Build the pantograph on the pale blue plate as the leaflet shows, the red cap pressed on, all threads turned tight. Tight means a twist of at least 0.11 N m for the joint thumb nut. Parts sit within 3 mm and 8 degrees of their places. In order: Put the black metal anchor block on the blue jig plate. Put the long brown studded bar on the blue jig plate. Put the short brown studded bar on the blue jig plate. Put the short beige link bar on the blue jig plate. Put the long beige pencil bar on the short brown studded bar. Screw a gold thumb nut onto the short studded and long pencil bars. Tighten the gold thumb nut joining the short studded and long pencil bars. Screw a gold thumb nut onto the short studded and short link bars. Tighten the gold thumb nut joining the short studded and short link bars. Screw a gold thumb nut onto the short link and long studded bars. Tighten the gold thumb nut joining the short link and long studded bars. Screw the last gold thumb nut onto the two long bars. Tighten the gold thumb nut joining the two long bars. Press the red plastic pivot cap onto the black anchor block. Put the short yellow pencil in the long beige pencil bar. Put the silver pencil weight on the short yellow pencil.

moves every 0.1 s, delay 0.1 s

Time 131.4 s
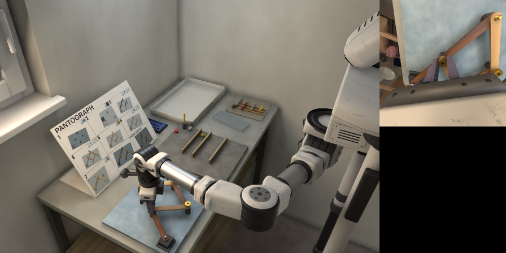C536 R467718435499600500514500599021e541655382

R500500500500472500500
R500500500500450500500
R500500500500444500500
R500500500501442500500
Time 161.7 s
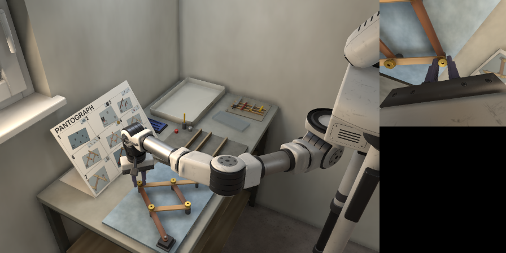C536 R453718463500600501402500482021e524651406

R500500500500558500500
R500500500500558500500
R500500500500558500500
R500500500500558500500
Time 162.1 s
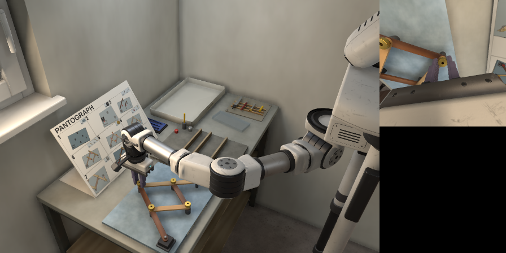C536 R453718463500600501421499561021e524652405

R500500500500558500500
R500500500500558500500
R500500500500557500510
R500500500500553500507
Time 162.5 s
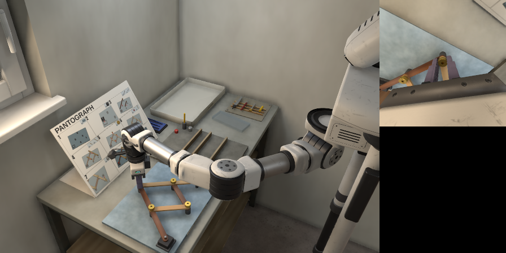C536 R453718463500600501502499600021e524654405

R500499500500543500500
R500499500500508500500
R500500500500472500500
R500501500500450500500
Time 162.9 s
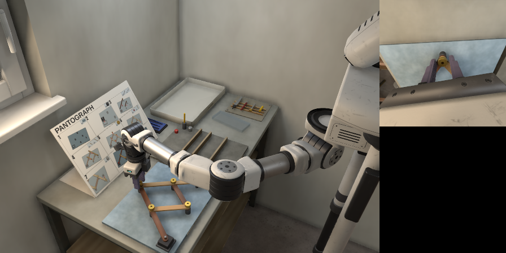C536 R453718463500600501518499598028e524654405

R500500500500444500500
R500500500500442500500
R500500500500442500500
R500500501500442500500e500501500
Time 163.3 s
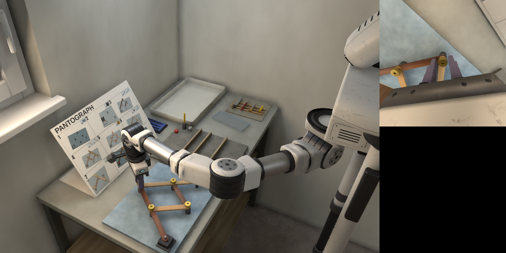C536 R453718463500600501449499586028e524653405

R500500501500442500500
R500500500500442500500
R500500499500442500500
R500500500500442500500
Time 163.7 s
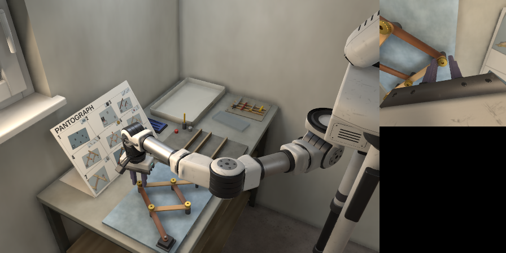C536 R453718463500600500402500520028e524653406

R500500500500442500500
R500500500500442500500
R500500500500442500500
R500500500500442500500
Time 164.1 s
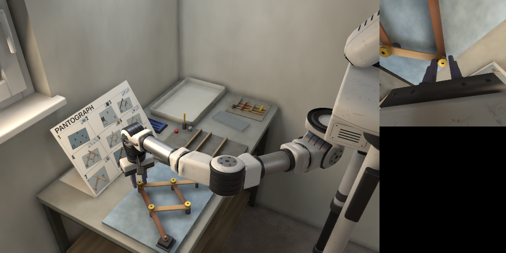C536 R453718463500600501426500432028e524650406

R500500500500442500500
R500500500500442500500
R500500500500442500500
R500500500500442500500
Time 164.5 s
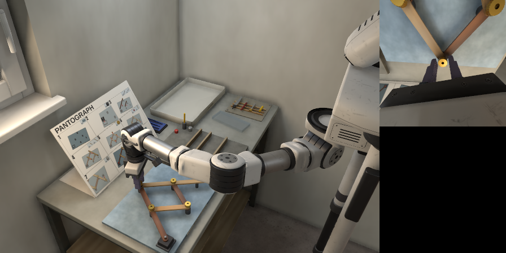C536 R453718463500600501501501400028e524648406

R500500500500442500500
R500500500500442500500
R500500500500442500500
R500500500500442500500
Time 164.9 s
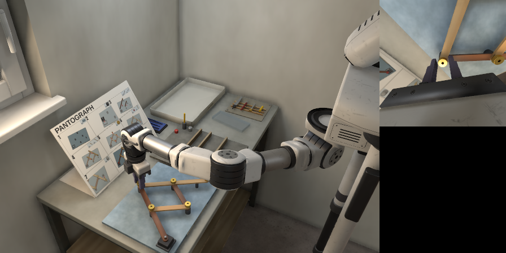C536 R453718463500600501575501433028e524646407

R501500500500442500500
R501500500499442500500
R500500500500443500492
R500500500500447500500
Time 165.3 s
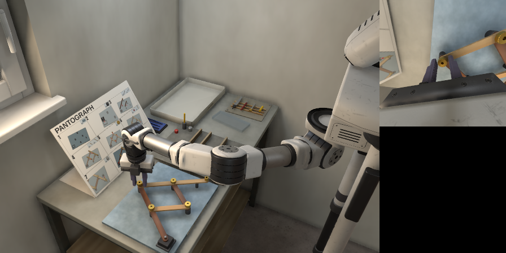C536 R453718463499600501599501510028e524642408

R500500499500454499500
R500500500500472499500
R500500500500489500492
hold
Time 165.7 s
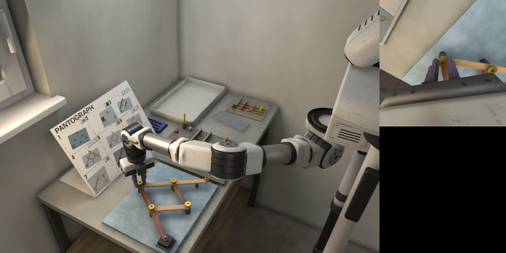C536 R453718463500600501586500551021e524640409

hold
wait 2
R500500500500523500500
R500500500500546500500
R499500500500557500500
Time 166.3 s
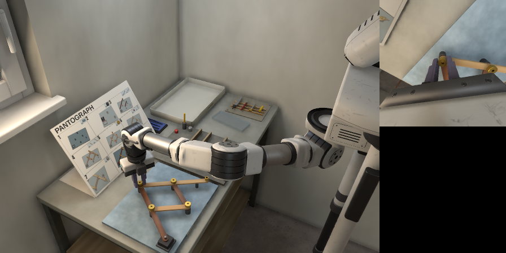C536 R453718463500600501591500541020e524641409

R500500500500557500500
R500500500500557500500
R500500500500557500500
R500500500500558500500
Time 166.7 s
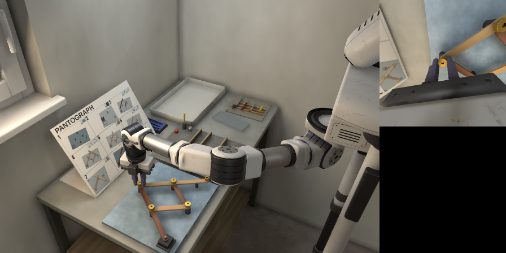C536 R453718463500600500588500453020e524644407

R500500500500558500500
R500500500501557500500
R500500500500557500500
R500500500500557500500
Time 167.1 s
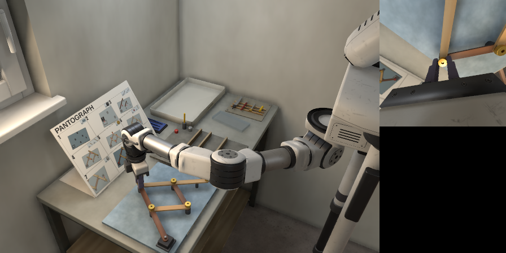C536 R453718463500600501525501403020e524647407

R500500500500558500500
R500500500500558500500
R500500500500557500500
R500500500500557500500
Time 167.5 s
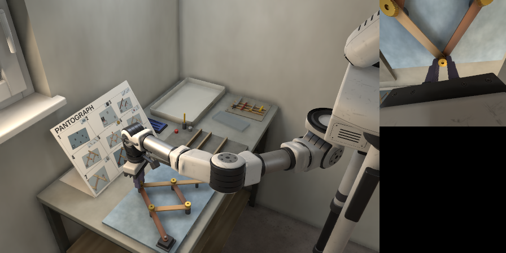C536 R453718463500600501454500411020e524649406

R500500500500557500500
R500500500500557500500
R500499500500558500500
R500499500500558500500
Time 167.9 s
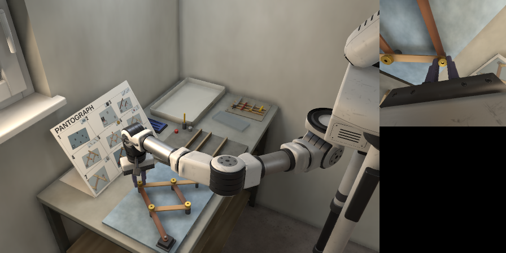C536 R453718463500600501401500483020e524651406

R500500500500557500500
R500500500500557500500
R500499500500558500500
R499499500500558500500
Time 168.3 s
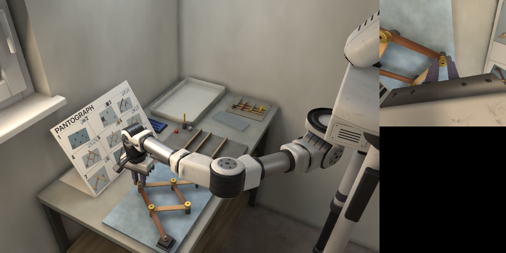C536 R453718463500600501420499560020e524653405

R499500500500558500500
R500500500500558500500
R501500500500554500500
R500500500500535500500
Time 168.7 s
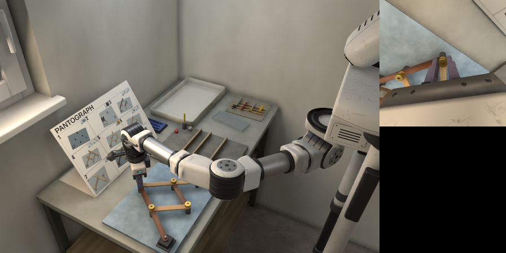C536 R453718463500600501490499600021e524654405

R500500500
hold
hold
hold
R500500500500522500500
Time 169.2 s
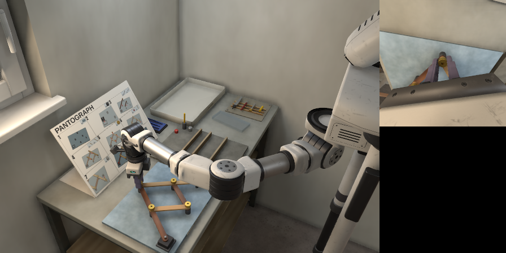C536 R453718463500600501511499599021e524654405

R500500500500541500500
R500500500500533500500
hold
hold
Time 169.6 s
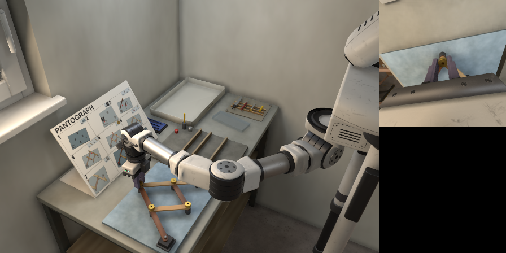C536 R453718463500600501548499588021e524655405

hold
hold
R500500500500500500510
hold
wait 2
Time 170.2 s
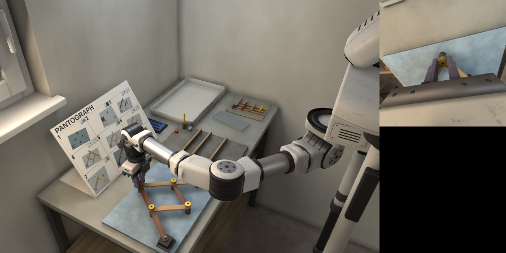C536 R453718463500600501549499587030e524655405

R501494502
R502483505500499500500
R505477516500498501500
R511478533500496501500
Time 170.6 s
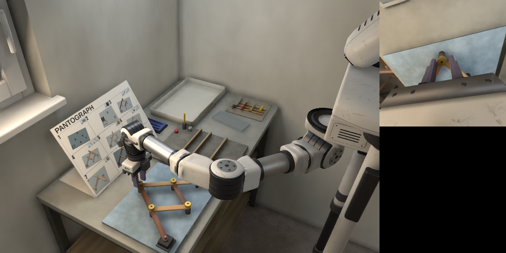C536 R454714464500600501548499588030e524652406

R516484546500494500500
R517488550500494499500
R517492551500494500500
R517495552500494500500
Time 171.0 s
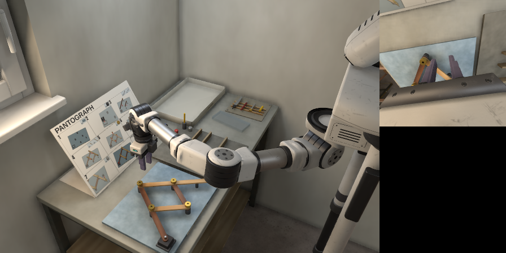C536 R460707483500600501541499591030e520648416

R517497552500494500500
R517498552500494500500
R518499552500494500500
R518501552500494500500
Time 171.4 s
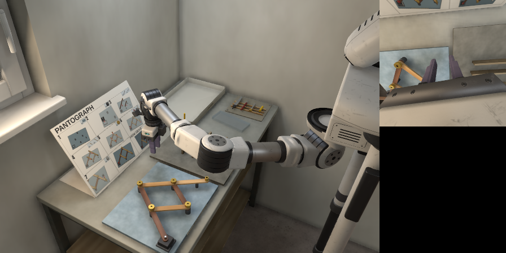C536 R466706502500600500534500594030e517647426

R517502551500494500500
R517503551501494500500
R517505552501494500500
R517506552500494500500
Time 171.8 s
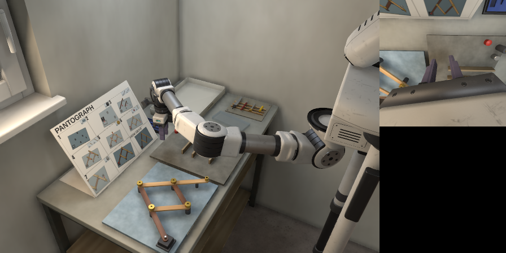C536 R475707526500600501524499597030e514648447

R517508551500494500500
R516511548501494500500
R514514542501495500500
R511517534500496501500
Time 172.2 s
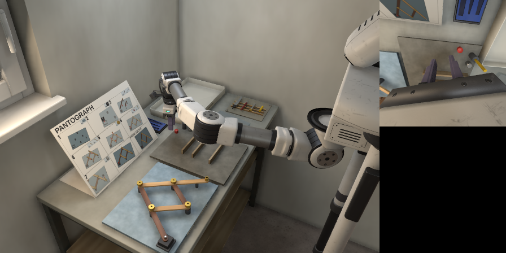C536 R481710545500600501516499599030e515650460

R508517523500497501500
R504517512
R501514504501499500500
R500508501
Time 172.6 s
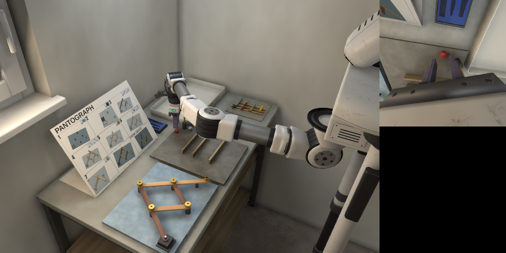C536 R485718555500600501512499599030e517655470

R500503500
hold
hold
hold
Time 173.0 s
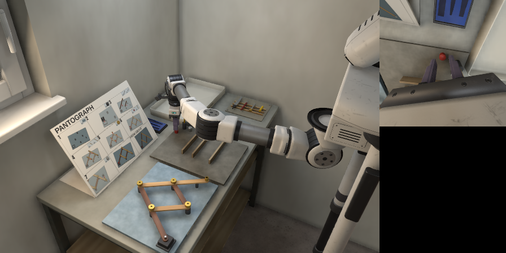C536 R485720555500600501511499599030e516655470

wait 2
R500505500
R500511500499500500500
R500516500
R500517500
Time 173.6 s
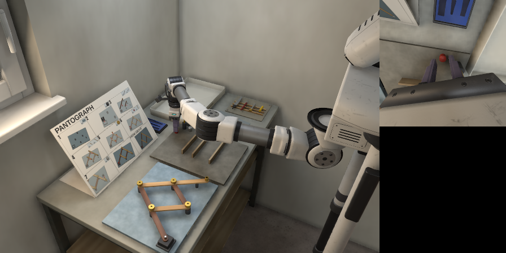C536 R485723556500600500511500599030e517657471

R499512499
R499505500
R500501500
hold
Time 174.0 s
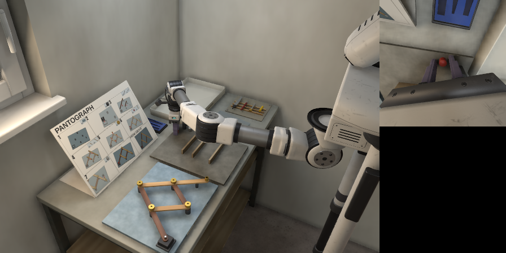C536 R484726555500600500511500599030e517658471

R500500500500500500478
hold
hold
hold
hold
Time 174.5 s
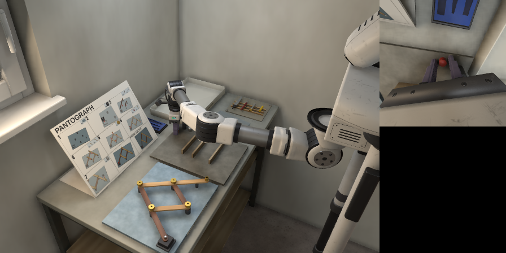C536 R484727555500600500511500599017e517658471

hold
hold
hold
R500488495500499500500
R500477488500497500500
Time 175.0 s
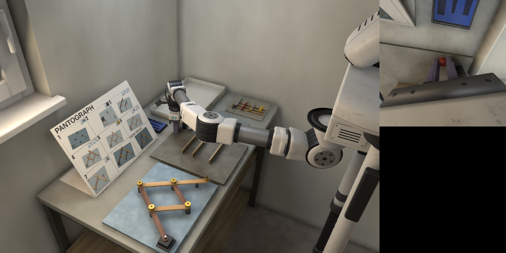C536 R485725555500600500511500599017e516658470

R499472472500495500500
R499476457500493500500
R498481448500492500500
R499486446500491499500e498492445
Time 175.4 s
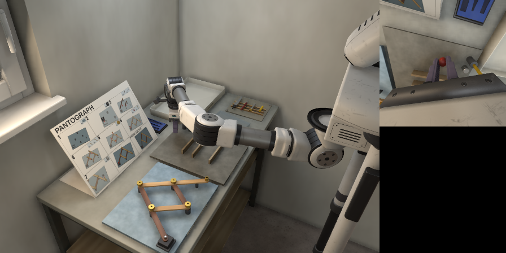C536 R484715539499600501502499600017e514651453

R499489445500491499500
R499491444500492499500
R499492443499492499500
R499494443499492500500
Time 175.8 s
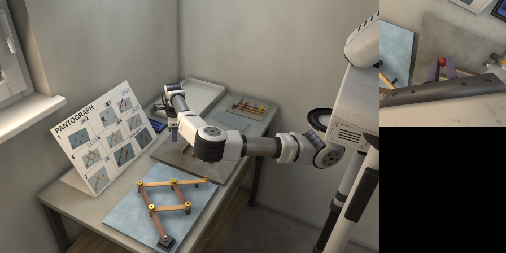C536 R483711519499600501491499600017e515649436

R499495444500491500500
R499496444500491499500
R499496444500492499500
R499497444499492500500
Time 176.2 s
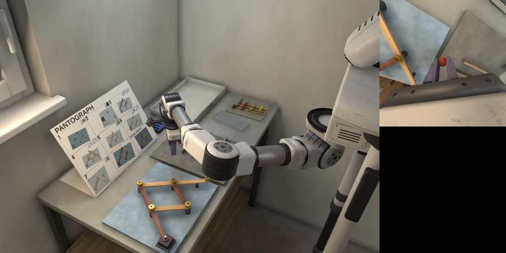C536 R483709493500600501478499597017e522646411

R499497444499492500500
R498498444500492499500
R498499444500492499500
R499499445500491500500
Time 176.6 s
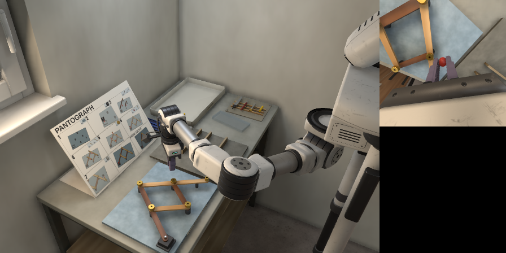C536 R482708469500600501466499594017e533645393

R499499445500491500500
R498500444500492500500
R499502444499492500500
R499502445499492500500
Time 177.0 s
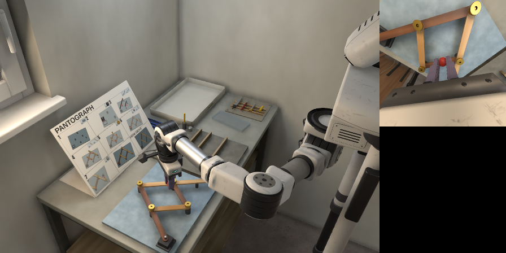C536 R482708446499600501455499589017e545645380

R499502445500492500500
R498503444500492500500
R498504445500492500500
R498505449500492500500
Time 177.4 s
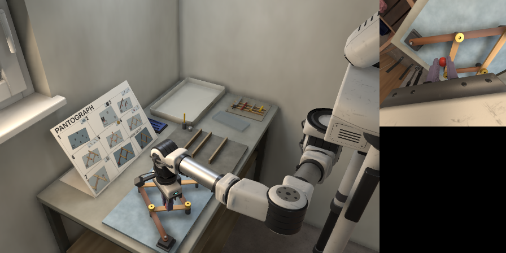C536 R481709426499600501446499584017e554646373

R499507456499493500500
R499509464499494500500
R499511476
R500512487500498500500
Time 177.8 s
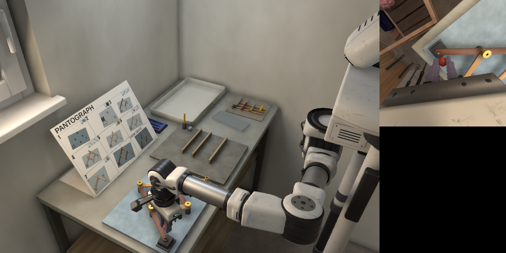C536 R481713408499600501438499579017e563648368

R500509495
R500505498
R500502500
hold
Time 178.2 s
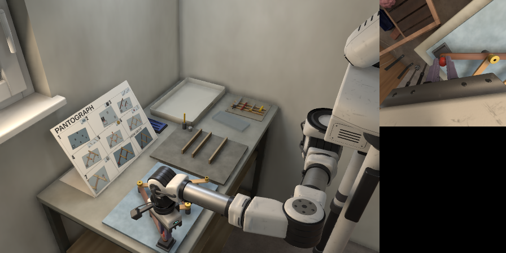C536 R481715406499600500438499578017e563649367

hold
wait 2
R500502500
R499504500
R499505500
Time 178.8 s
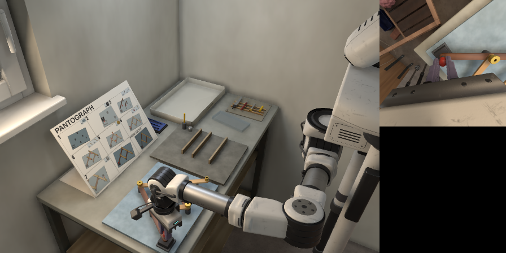C536 R481716406499600500438499578017e563650367

R500504500
R500502500
hold
R500501500
R501501500
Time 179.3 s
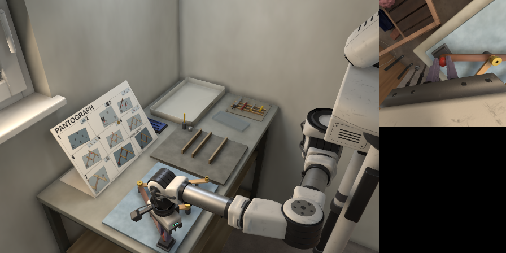C536 R480717406499600500438499578017e563650367

hold
R500500501
hold
R499501501
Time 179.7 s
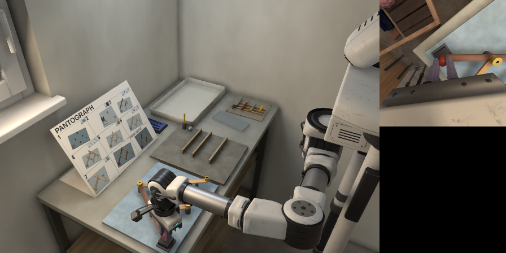C536 R481718406499600500437499578017e563650367

R500504500
R500507500
R500506500
hold
